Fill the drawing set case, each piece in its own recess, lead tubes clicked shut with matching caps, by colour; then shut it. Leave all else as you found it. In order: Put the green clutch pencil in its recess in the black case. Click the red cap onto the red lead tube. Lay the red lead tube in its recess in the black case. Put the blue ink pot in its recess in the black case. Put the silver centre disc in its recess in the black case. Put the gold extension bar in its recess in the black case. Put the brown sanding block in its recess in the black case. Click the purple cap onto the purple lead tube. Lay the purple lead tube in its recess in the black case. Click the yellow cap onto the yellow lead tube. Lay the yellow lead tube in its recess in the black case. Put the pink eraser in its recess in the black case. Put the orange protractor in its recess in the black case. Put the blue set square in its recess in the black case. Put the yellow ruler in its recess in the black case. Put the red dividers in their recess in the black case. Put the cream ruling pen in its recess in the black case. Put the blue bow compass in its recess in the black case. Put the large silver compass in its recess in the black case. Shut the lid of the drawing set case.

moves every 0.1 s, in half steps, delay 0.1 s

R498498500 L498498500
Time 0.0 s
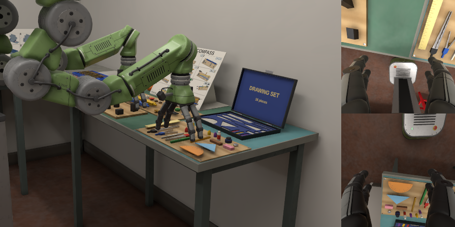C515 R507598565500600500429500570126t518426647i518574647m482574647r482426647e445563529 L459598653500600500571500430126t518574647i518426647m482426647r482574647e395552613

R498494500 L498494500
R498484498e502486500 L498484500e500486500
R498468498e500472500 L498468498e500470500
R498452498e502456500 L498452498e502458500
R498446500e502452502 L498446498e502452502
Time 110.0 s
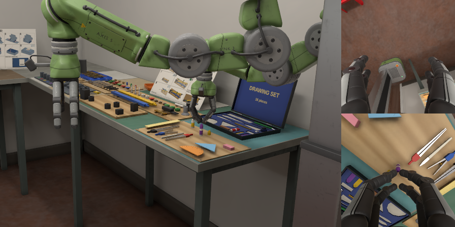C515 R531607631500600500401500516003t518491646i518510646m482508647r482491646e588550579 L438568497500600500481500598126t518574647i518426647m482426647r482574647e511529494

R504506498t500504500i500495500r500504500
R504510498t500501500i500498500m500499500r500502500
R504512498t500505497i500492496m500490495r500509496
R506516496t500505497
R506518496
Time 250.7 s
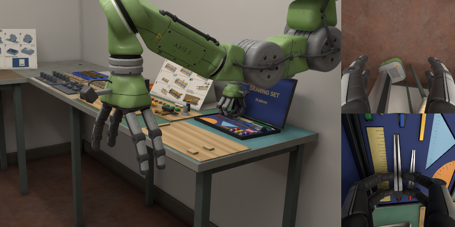C515 R566620688493600497415493448011t519486630i518513631m482516631r482484631e596552617 L480567434500600500432500573126t518574647i518426647m482426647r482574647e543529470

Rt500500499i500498498m500497498r500504498
Rt500501498i500495497m500494498r500506498
hold
hold
hold
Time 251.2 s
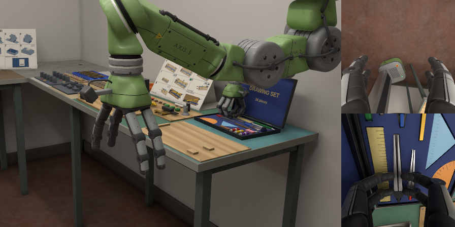C515 R566620688493600497415493448011t519486630i518513630m482516631r482484631e596552617 L480567434500600500432500573126t518574647i518426647m482426647r482574647e543529470

R502500498m500495498
R502500496i500496498
hold
R502500496
Rr500506497
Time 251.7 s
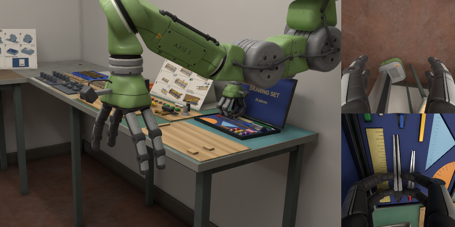C515 R566621687493600497415493448011t519486630i518512630m482516631r482484631e596552617 L480567434500600500432500573126t518574647i518426647m482426647r482574647e543529470

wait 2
Rt500501499i500498499m500498499r500503498
Rt500501500i500499500m500499500r500501500
Rt500499500i500501500m500501500r500499500
Rt500498500i500502500m500502500r500498500
Rt500497500i500503500m500503500r500497500
Rt500495500i500507500m500504500r500496500
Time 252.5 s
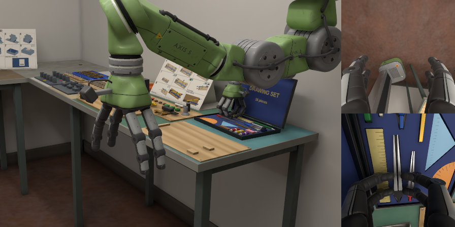C515 R566621687493600497415493448012t519485630i518513631m482516631r482483631e596552616 L480567434500600500432500573126t518574647i518426647m482426647r482574647e543529470

hold
hold
Rr500500499
hold
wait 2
R504484498500500498500
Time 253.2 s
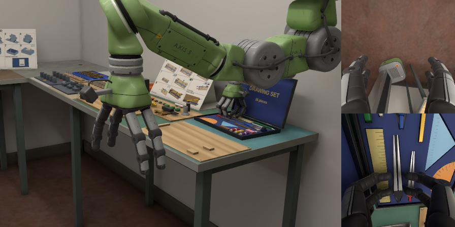C515 R566621687493600497415493448024t519480630i518520631m482520631r482480630e596552616 L480567434500600500432500573126t518574647i518426647m482426647r482574647e543529470

R508466500502500496500
R516442502508500486500
R526422504516500476500
R536404506520500468500
R544392508522500462500
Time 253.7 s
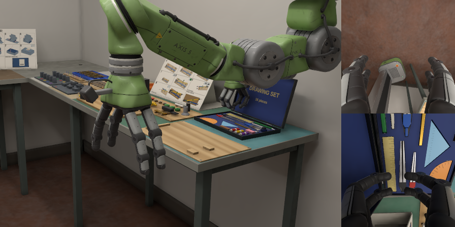C515 R570608688505600505415506448024t519480630i518520631m482520631r482480630e595552614 L480567434500600500432500573126t518574647i518426647m482426647r482574647e543529470

R548392510522500460500
R546396510522500462500
R540408508520500466500
R536420508516500470500
R530436506512502474500
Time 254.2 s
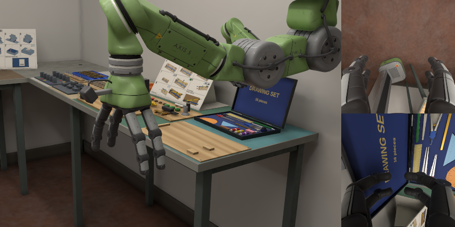C515 R582583691534591523422541452024t519480630i518520631m482520631r482480630e593548610 L480567434500600500432500573126t518574647i518426647m482426647r482574647e543529470

R524448504510502480500
R518466502506500488500
R512476502504500492500
hold
hold
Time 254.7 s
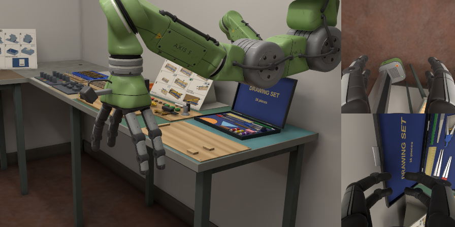C515 R587572692546584529428554456024t519480630i518520631m482520631r482480630e592546610 L480567434500600500432500573126t518574647i518426647m482426647r482574647e543529470

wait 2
Rt500499501r500499501
Rt500494506i500506506m500506505r500494506
Rt500478515i500523515m500523514r500477515
Rt500462517i500542517m500542517r500459517
Rt500455510i500547510m500546510r500454510
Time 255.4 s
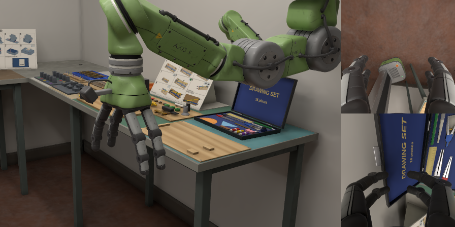C515 R587572692546584528428554456049t519467641i518532641m482533641r482467641e592545610 L480567434500600500432500573126t518574647i518426647m482426647r482574647e543529470

Ri500533502m500533502r500467502
Rt500482498i500517498m500516498r500483498
hold
Ri500502499
Rt500505500i500498500m500498500r500502500
R502496498t500511500i500492500m500492500r500508500
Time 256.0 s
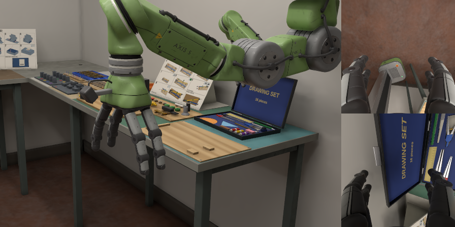C515 R587572692546584528428554456126t519426647i518574647m482573647r482426647e592545610 L480567434500600500432500573126t518574647i518426647m482426647r482574647e543529470

Rt500512500i500488500m500489500r500511500
R502494500t500510499i500489499m500489499r500510499
R504494500t500507499i500490499m500490499r500510499
R504490500t500505500i500489500m500489500r500511500
R504490500t500504500i500488500m500488500r500512500
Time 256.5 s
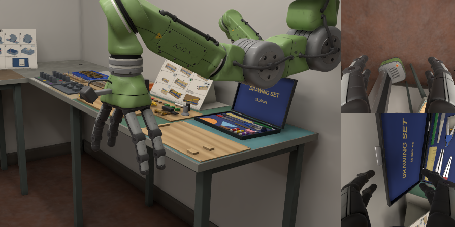C515 R587571692546584528428554456100t519442646i518558646m482558646r482441647e592545610 L480567434500600500432500573126t518574647i518426647m482426647r482574647e543529470

R502490500t500505500i500488500m500487500r500512500
R504490500502500498500t500506500i500488500m500488500r500511500
R506490498t500508500i500488500m500488500r500512500
R508492498502500496500t500508500i500489500m500495500r500511500
R508494500502500496500t500509500i500495500m500495500r500505500
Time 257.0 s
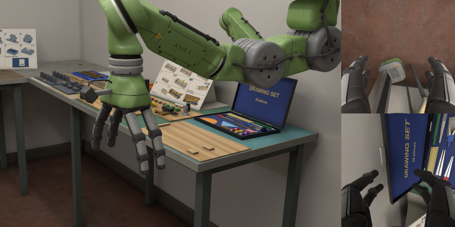C515 R588569692547583529429555456074t519451647i518541647m482540647r482458647e592544610 L480567434500600500432500573126t518574647i518426647m482426647r482574647e543529470

R508496500t500509500i500496500m500496500r500504500
R508496500502500498500t500509500
R508496500t500503500i500491499m500491499r500510499
R508498502t500515498i500474494m500474494r500527494
R508500502t500501500i500499500m500499500r500502500
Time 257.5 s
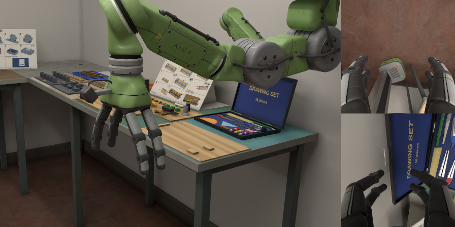C515 R589568692549582530430558457054t519462646i518532646m482533646r482467646e592544610 L480567434500600500432500573126t518574647i518426647m482426647r482574647e543529470

R506502500t500501500i500507501m500507501r500493501
R504504498
R502504498i500508501
hold
hold
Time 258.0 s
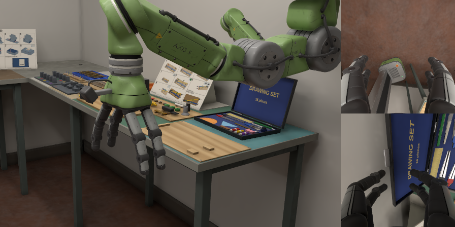C515 R590569693549582530430558457054t519465646i518535647m482535646r482465647e592545610 L480567434500600500432500573126t518574647i518426647m482426647r482574647e543529470

R502500500r500499500
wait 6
R500512498
R498524496
R498526496
R498518496
R494506494
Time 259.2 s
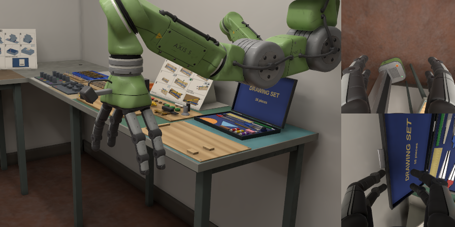C515 R590573692549582530430558457054t519465646i518535647m482535646r482465647e593547609 L480567434500600500432500573126t518574647i518426647m482426647r482574647e543529470

R486500488
R474496482
R464494476r500502500
R454494470
R450496466t500504499i500495499m500495499r500506499
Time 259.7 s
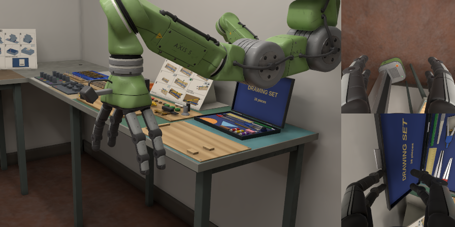C515 R585572689549581531431558457056t519463646i518535647m482535646r482462647e591546607 L480567434500600500432500573126t518574647i518426647m482426647r482574647e543529470

R450500466t500507500i500490499m500491499r500510499
R452504468
R458506472t500505499m500494499
R468506478i500497499
R478502486t500501500i500500499m500499500
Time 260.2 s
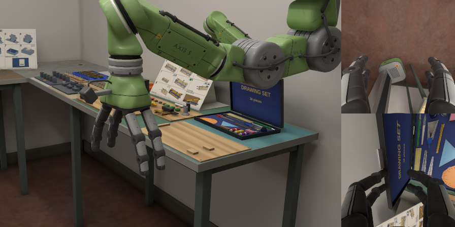C515 R572571681549581531431558458042t519468646i518526646m482527645r482467646e586545605 L480568434500600500432500573126t518574647i518426647m482426647r482574647e543529470

R488496492t500499501i500502500m500502501r500501500
R498490498t500497501i500504501m500504501r500499500
R506488500t500498500i500506501m500505501
R508490500t500496500i500508501m500508501r500494501
R504494500
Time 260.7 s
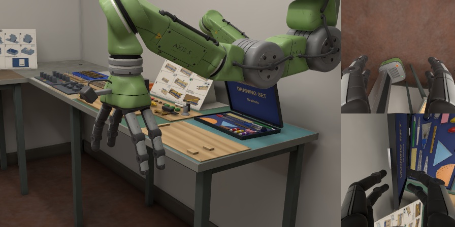C515 R569570679549582530431558457045t519467646i518529646m482529646r482469646e585543604 L480567434500600500432500573126t518574647i518426647m482426647r482574647e543529470

hold
Ri500502500
hold
hold
hold
R504500500
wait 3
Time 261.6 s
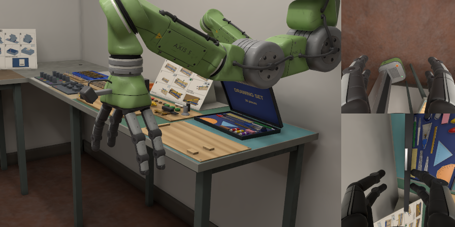C515 R569570680549582530430558457055t519465646i518536646m482536647r482465647e585543604 L480567434500600500432500573126t518574647i518426647m482426647r482574647e543529470

R506502488498500502500
R508506474498500504500
R508510458496500508500
R506512450494500510500
R502514450492500510500
R496514454492500510500
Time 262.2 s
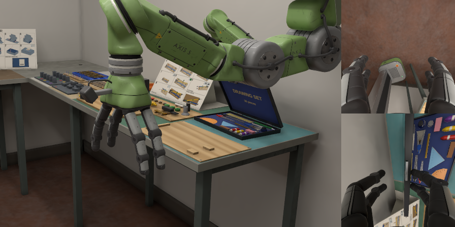C515 R570572672545585528428553455055t519465646i518536646m482536647r482465647e589544599 L480567434500600500432500573126t518574647i518426647m482426647r482574647e543529470

R490514464492500512500
R486514472492500512500
R480516480494500508500
R476522482496500504500
R470534480
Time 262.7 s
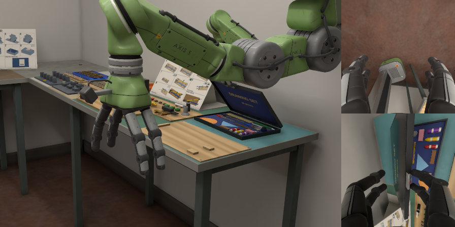C515 R566575663537590523424544452055t519465646i518536646m482536647r482465647e592545595 L480568434500600500432500573126t518574647i518426647m482426647r482574647e543529470

R466546478
R464556476500500502500
R468558478
R474562482498500504500
R478564484496500508500
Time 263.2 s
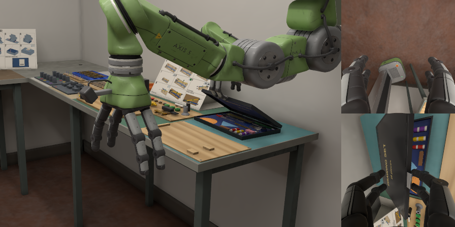C515 R557588658536590523423543452055t519465646i518536646m482536647r482465647e589552593 L480568434500600500432500573126t518574647i518426647m482426647r482574647e543529470

R482566486
R486564490498500504500
R490558492i500499501m500499500
R492552494
R496546496
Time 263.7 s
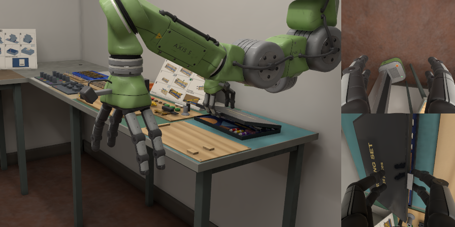C515 R552604655534592520422539451056t519465646i518536647m482536647r482464647e589558592 L480567434500600500432500573126t518574647i518426647m482426647r482574647e543529470

R498536498i500498500
R496520496498500506500
R492504494494500510500i500498499
R486496488490500516500i500500499
R478494484486500524500
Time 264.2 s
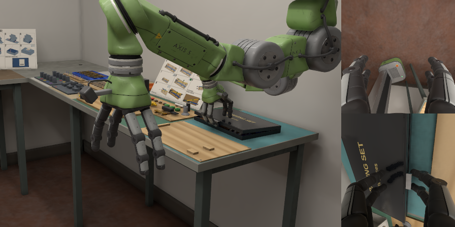C515 R550612653531593519421536451054t519465646i518535647m482536647r482464647e590560592 L480568434500600500432500573126t518574647i518426647m482426647r482574647e543529470

R474496482482500528500i500501500
R474498482482500528500
R484504488488500518500
R494508494
R500512498r500502500
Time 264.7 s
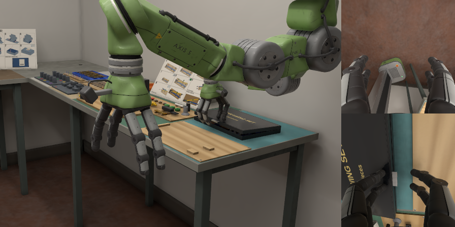C515 R544612649511599507416513448055t519465646i518535647m482535647r482462647e592561592 L480567434500600500432500573126t518574647i518426647m482426647r482574647e543529470

R502516500r500504500
R502518500r500505500
R502518500r500506500
R504518500
R504516500r500507501
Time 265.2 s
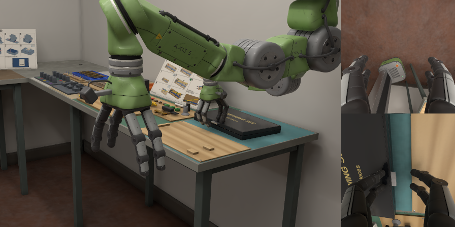C515 R543613649511599508415513448055t519464646i518535647m482535647r482461646e592561592 L480568433500600500432500573126t518574647i518426647m482426647r482574647e543529470

Rr500508501
Rt499500501
Rr500509501
hold
Rr500510501
R504508500r500510500
R504500500t500496500i500503500m500503500r500508500
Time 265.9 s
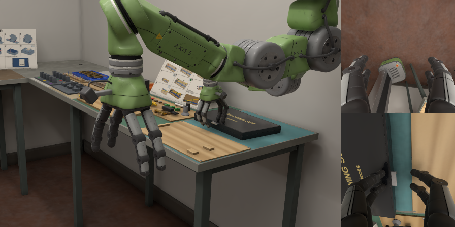C515 R543613649512599508415514449055t518465647i518535647m482535647r482462647e591561592 L480568433500600500432500573126t518574647i518426647m482426647r482574647e543529470

R502488500496498504500t500491500i500509500m500509500r500501501
R502476500496498504500t500486500i500514500m500514500r500492501
R504460498496500506500t500483500i500517500m500517500r500480500
R506450496t500482500i500519500m500518500r500476499
R506440490496500506500t500482500i500519500m500519500r500476499
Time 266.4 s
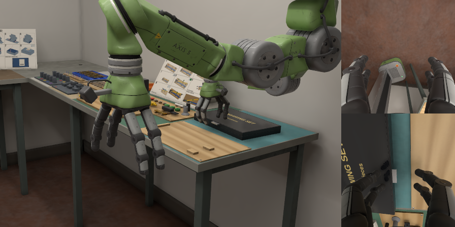C515 R543609649509599506416511448080t518451647i518548647m482548647r482458648e592560592 L480568434500600500432500573126t518574647i518426647m482426647r482574647e543529470

R506434484496500506500t500483500i500519500m500519500r500478499
R506438478496500506500t501486499i500515499m500515499r500484499
R508444474496500504500
R508452472496500504500i500503500
R508458472496500504500
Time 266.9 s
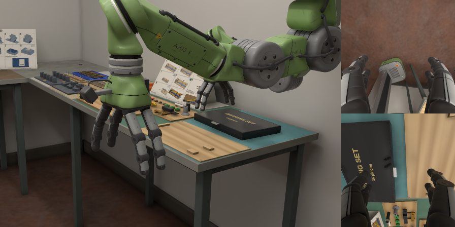C515 R544594645504600503415505447126t519427647i518573646m482573647r482427646e593557591 L480567434500600500432500573126t518574647i518426647m482426647r482574647e543529470

R508466472496500504500
R508472476496500502500
R506478480496500502500
R504482486
R504486490
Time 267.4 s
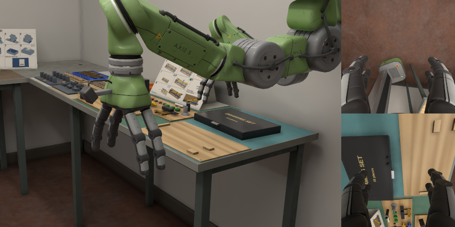C515 R546585638501600501415501447126t519426646i518574647m482574647r482426646e597551588 L480567434500600500432500573126t518574647i518426647m482426647r482574647e543529470

R504492492e506482492 Le500502500
R504496496
hold
hold
hold
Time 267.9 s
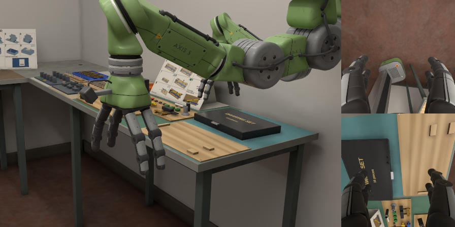C515 R546583636501600500415501447126t519426646i518574647m482574647r482426646e598547586 L480568434500600500432500573126t518574647i518426647m482426647r482574647e543529470

hold
hold
hold
hold
hold
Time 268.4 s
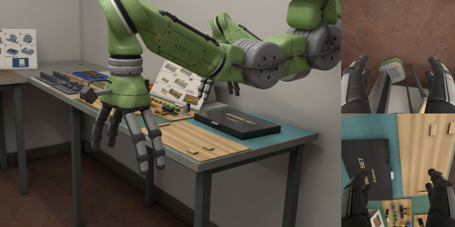C515 R546583636500600500415500447126t519426646i518574647m482574647r482426646e598547586 L480568434500600500432500573126t518574647i518426647m482426647r482574647e543529470

hold
hold
hold
hold
hold
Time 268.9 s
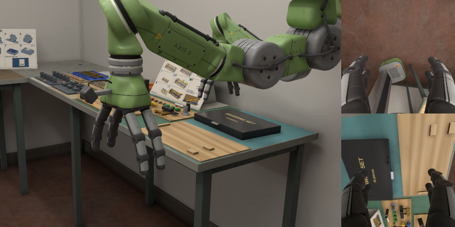C515 R546583636500600500415500447126t519426646i518574647m482574647r482426646e598547586 L480568434500600500432500573126t518574647i518426647m482426647r482574647e543529470

done
